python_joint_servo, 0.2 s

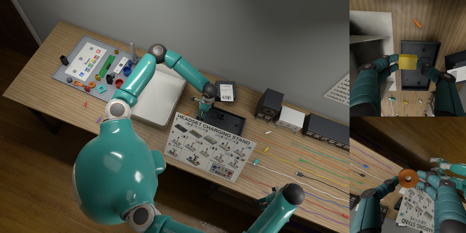R joints 120 70 -89 73 -70 98 33, 549 -318 332, -1 0 -100, -100 8 1, 32, tips 0 -25 145, 12 26 146, -12 23 146. L joints 107 69 -91 104 -79 76 105, 483 221 160, 0 0 -100, 65 76 0, 35, tips 0 26 145, 12 -26 146, -12 -26 146. Torso joints 456. Base. Camera 75 -318 1492, 17 38 -91, 95 -30 6
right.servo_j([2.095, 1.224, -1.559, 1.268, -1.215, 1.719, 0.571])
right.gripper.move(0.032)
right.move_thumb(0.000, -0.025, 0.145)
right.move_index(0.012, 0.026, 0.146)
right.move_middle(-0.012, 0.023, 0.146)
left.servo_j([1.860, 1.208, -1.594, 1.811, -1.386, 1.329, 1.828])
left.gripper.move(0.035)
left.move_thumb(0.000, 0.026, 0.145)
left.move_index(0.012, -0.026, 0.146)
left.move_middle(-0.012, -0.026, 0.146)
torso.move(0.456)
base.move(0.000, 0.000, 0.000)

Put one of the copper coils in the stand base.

right.servo_j([2.095, 1.223, -1.559, 1.266, -1.215, 1.719, 0.571])
right.gripper.move(0.017)
right.move_thumb(0.000, -0.019, 0.144)
right.move_index(0.012, 0.020, 0.145)
right.move_middle(-0.012, 0.020, 0.145)
left.servo_j([1.814, 1.149, -1.600, 1.674, -1.399, 1.309, 1.748])
left.gripper.move(0.020)
left.move_thumb(0.000, 0.014, 0.141)
left.move_index(0.012, -0.015, 0.143)
left.move_middle(-0.012, -0.015, 0.143)
